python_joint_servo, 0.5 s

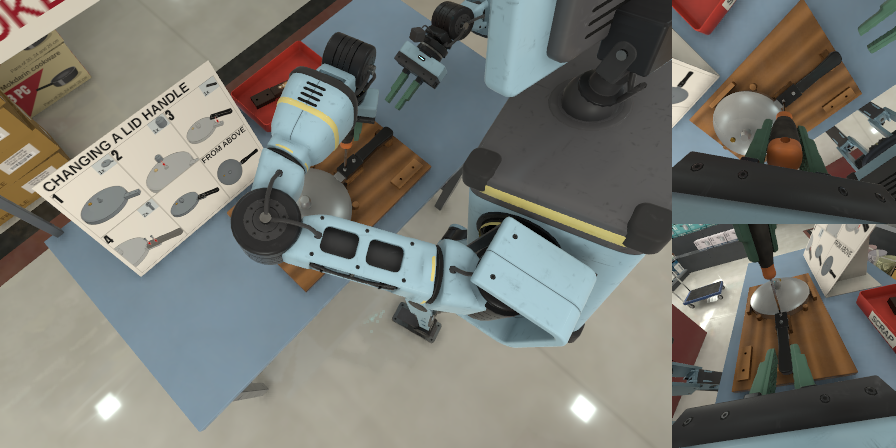R joints 63 61 -61 127 -86 41 -32, 380 -102 127, 13 83 -54, 99 -16 0, 20. L joints 113 26 -88 110 -83 94 20, 404 72 196, -1 1 -100, -90 -43 0, 33. Torso joints 478. Base. Camera 147 487 952, 20 -29 -94, -83 -56 0
right.servo_j([1.094, 1.060, -1.073, 2.225, -1.499, 0.710, -0.560])
right.gripper.move(0.020)
left.servo_j([1.965, 0.455, -1.529, 1.920, -1.447, 1.634, 0.344])
left.gripper.move(0.033)
torso.move(0.478)
base.move(0.000, 0.000, 0.000)

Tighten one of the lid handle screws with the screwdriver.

right.servo_j([1.090, 1.059, -1.075, 2.221, -1.498, 0.707, -0.565])
left.servo_j([2.004, 0.462, -1.579, 1.921, -1.422, 1.591, 1.492])
left.gripper.move(0.000)
torso.move(0.479)
